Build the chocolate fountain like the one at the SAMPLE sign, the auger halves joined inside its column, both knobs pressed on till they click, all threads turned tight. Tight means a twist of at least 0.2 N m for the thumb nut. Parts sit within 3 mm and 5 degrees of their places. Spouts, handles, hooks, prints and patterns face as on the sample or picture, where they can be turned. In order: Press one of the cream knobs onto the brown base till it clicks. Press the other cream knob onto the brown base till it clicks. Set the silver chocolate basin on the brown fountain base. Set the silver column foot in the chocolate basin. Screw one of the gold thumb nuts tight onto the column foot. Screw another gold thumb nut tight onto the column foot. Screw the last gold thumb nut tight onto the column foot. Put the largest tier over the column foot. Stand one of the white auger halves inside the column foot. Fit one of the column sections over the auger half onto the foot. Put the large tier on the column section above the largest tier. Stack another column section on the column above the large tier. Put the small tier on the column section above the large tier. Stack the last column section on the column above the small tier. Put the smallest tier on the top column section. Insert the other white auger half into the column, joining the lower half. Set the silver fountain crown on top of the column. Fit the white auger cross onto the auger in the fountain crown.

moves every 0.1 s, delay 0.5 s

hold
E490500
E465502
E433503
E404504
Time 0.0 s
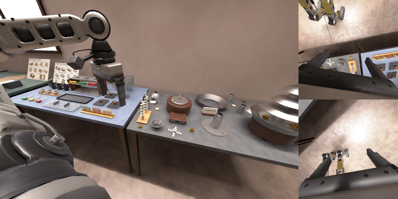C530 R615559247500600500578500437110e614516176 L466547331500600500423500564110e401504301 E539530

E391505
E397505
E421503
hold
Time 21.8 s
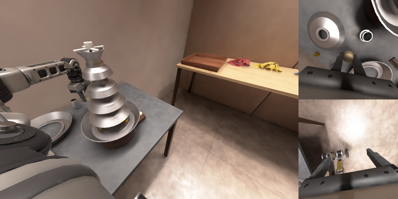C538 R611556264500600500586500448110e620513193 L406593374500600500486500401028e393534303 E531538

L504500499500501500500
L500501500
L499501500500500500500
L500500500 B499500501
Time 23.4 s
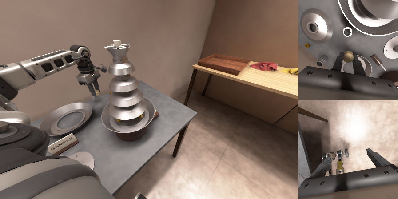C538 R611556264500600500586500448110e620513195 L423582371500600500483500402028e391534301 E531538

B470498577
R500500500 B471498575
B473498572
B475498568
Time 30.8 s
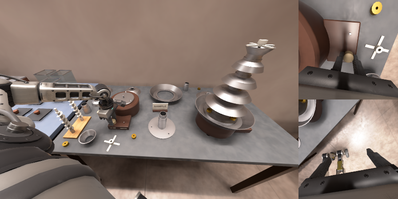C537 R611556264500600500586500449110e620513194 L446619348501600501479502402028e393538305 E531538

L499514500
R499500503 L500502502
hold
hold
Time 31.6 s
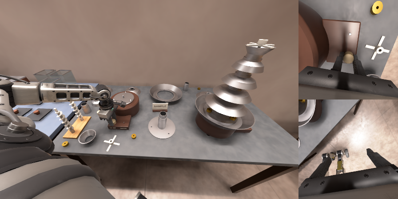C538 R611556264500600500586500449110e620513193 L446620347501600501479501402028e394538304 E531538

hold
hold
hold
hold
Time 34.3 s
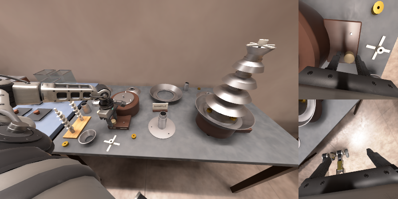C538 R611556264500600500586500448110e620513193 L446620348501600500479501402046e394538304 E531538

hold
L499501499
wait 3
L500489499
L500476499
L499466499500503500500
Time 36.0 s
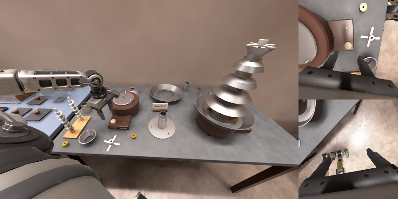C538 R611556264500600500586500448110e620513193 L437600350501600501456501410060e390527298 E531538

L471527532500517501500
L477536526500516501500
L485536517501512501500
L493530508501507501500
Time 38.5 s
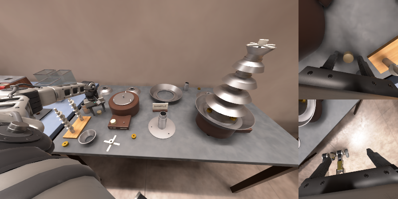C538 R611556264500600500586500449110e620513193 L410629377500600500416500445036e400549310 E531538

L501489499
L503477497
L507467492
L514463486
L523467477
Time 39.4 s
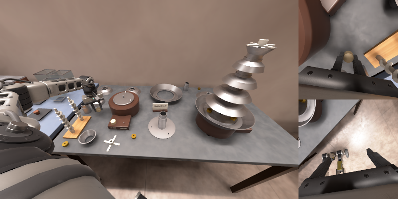C538 R611556264500600500586500448110e620513193 L414616373500600501416500445028e396541306 E531538

L540485471
L542485475
L545485478
L546489485
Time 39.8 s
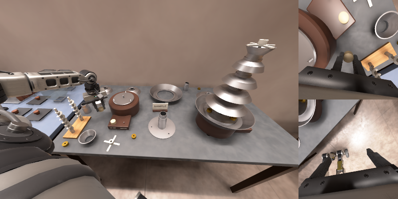C538 R611556264500600500586500448110e620513193 L429606360499600501416500445028e391532301 E531538

L544496492e520528523
L531509498
L516518501500500499500
L505515501
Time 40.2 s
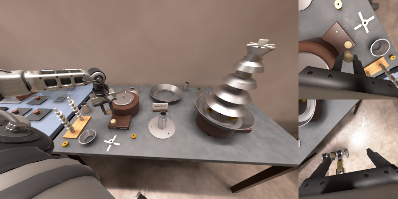C538 R611556264500600500586500448110e620513193 L448599348500600501416500445028e393534303 E531538

L501506501
hold
hold
L500510500
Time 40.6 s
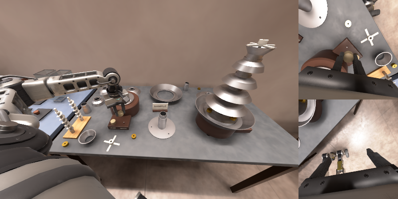C538 R611556264500600500586500449110e620513193 L462603346500600500416500445028e399544310 E531538

L500521501
L500527501500500501500
L500526501
L500520500
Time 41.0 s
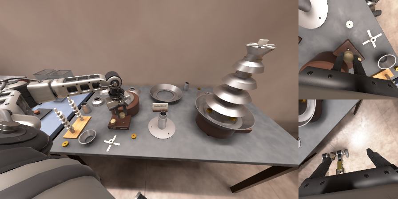C538 R611556264500600500586500449110e620513193 L462604347501600500416501445028e399544310 E531538

L499512500
L500505500
hold
L500502500
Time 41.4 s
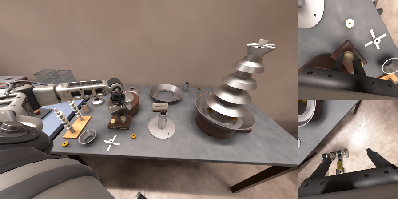C538 R611556264500600500586500448110e620513193 L462615347500600500416500445028e401548311 E531538

hold
L500500500
L500504500
L500508500
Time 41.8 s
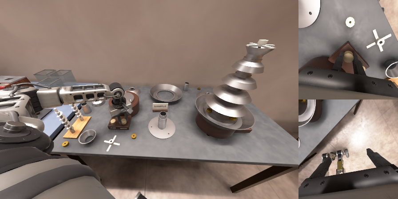C538 R611556264500600500586500448110e620513193 L462617347500600500416500445028e401549311 E531538

L500510500
L500514500
L499519500
L499523500
L499524500
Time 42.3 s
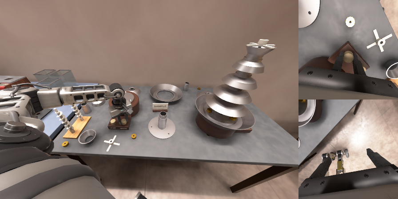C538 R611556264500600500586500448110e620513193 L462619347500600500416500445028e401549311 E531538

hold
hold
hold
L499516500
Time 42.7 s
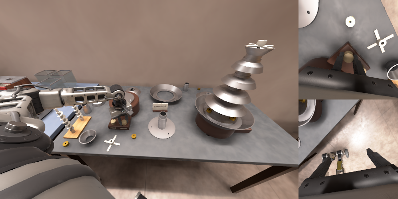C537 R611557264500600500586500449110e620513194 L462620348500600501416500445028e401550312 E531538

L499510500
L500504500
L500498500
L500497500
hold
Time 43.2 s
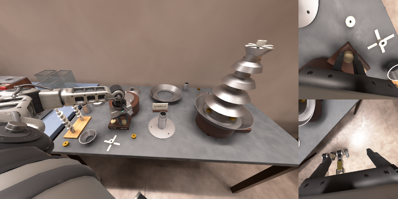C537 R611557264500600500586500448110e620513194 L462619348500600501416501445028e401550312 E531538

hold
hold
L500497500499500500518
hold
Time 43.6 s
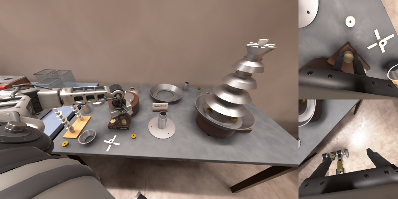C538 R611556264500600500586500448110e620513193 L462619347500600501416500445028e401549310 E531538

hold
hold
L500501499
hold
hold
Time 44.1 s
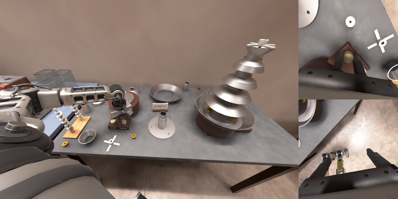C538 R611556264500600500586500449110e620513193 L462619347500600500416500445046e401549311 E531538

hold
L500489500
L500476500500498500500
L501468502499491501500
L503466504498483502489
L506470507497475503500
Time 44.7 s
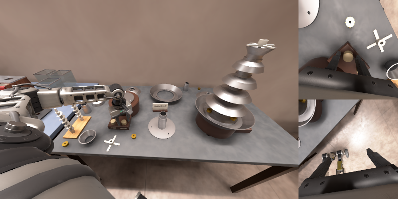C538 R611556264500600500586500449110e620513193 L462618347500600500416500445046e401549311 E531538

L509476509495467504500
L512482511494464504500
L514486512494464503500
L515489512494464502500
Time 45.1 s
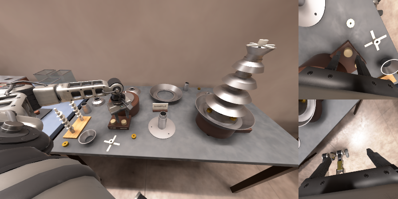C538 R611556264500600500586500448110e620513193 L462608347499600499422499437046e401547312 E531538

L516491512494465501500
L517493511494466500500e516501510
L517493511494466500500e513496509
L517494512494466499500e511497507
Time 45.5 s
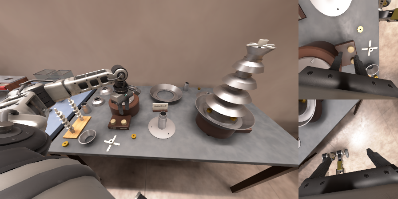C538 R611556264500600500586500448110e620513193 L467597352497599489468488406035e410551318 E531538

L517496512495466498500
L517497513495467497500
L518498514495468496500
L518500516496468496500
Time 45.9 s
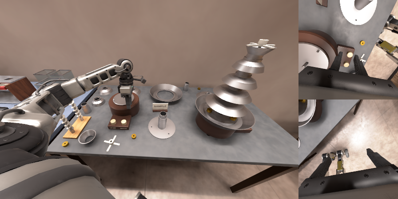C538 R611556264500600500586500449110e620513193 L474593357504598480514480403035e418552323 E531538

L518501516497468496500
L517502517498469495500
L517504518498470495500
L517506520498470495500
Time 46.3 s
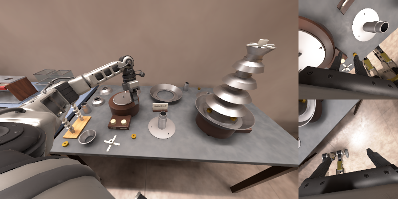C538 R611556264500600500586500449110e620513193 L482591363519596477559470425035e422553325 E531538

L517507522499471495500
L517509523500471495500
L516511524500471495500
L516514525500472495500
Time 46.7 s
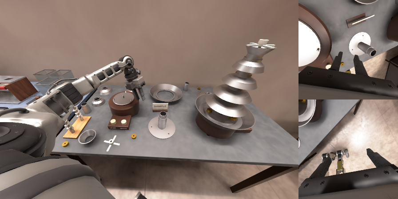C538 R611556264500600500586500449110e620513193 L489592370535593485584462461035e423555325 E531538

L515515527501473495500
L516518527502473495500
L515520528503473495500
L514523528503474496500
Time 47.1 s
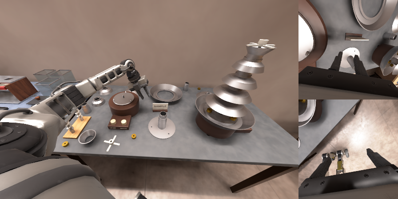C538 R611556264500600500586500448110e620513193 L498596381545589504589454507035e426558325 E531538

L513523526503475496500
L511520520502479497500
L508516514502485498500
L504508508502492499500
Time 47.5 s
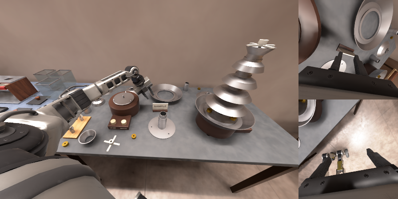C538 R611556264500600500586500448110e620513193 L505604393546585525575447541035e432562325 E531538

L501503502
hold
hold
L504508505499500501500
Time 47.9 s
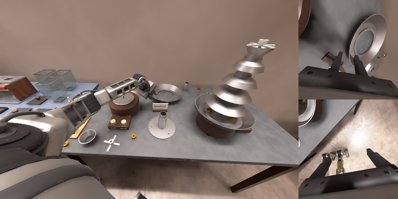C538 R611556264500600500586500448110e620513193 L510613403540582542556442560035e440566326 E531538

L507517509
L509519509
L508517509
L507513508
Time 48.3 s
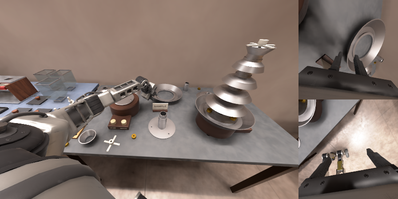C538 R611556264500600500586500448110e620513193 L510614403539581543555442560035e441567325 E531538

L505510505
L502505503
hold
hold
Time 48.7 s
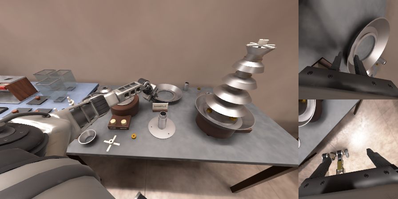C538 R611556264500600500586500449110e620513193 L513620407538582542555443561035e450568326 E531538

L500500499500500500465
hold
hold
hold
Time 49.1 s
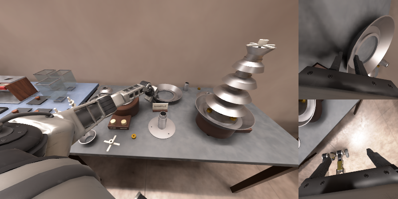C538 R611556264500600500586500449110e620513193 L515624409538582542555443561035e454568326 E531538

hold
hold
L500491500
L500479500
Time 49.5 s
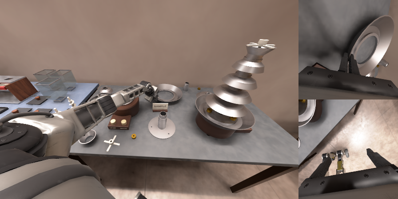C538 R611556264500600500586500448110e620513193 L515623409538582543554443561002e453568326 E531538

L499466499502501499500
L496460495502502497500
L487457489502503498500
L480456484502504498500
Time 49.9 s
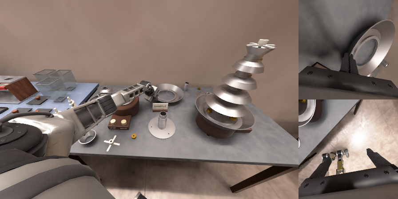C538 R611556264500600500586500448110e620513193 L515624408538583541554444562002e453567326 E531538

L473459482502505497500
L469463482501505497500
L464468484501505498500
L460472486501505498500
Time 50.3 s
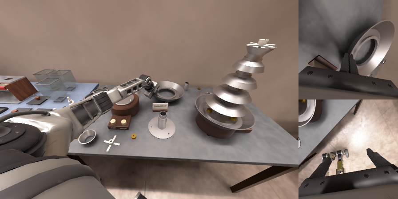C538 R611556264500600500586500448110e620513193 L511608405537584540558446560002e444563328 E531538

L456476489501505498500
L454480492501505498500
L452484496501505498500
L451487498501505499500
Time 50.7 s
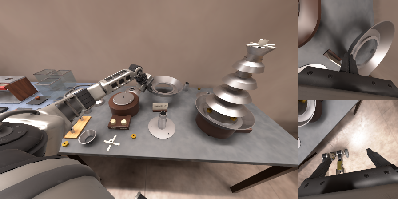C538 R611556264500600500586500448110e620513193 L498593397541584536563445556002e426558325 E531538

L450490499501505499500
L450492499502506498500
L450493498502506498500
L451494495501505499500
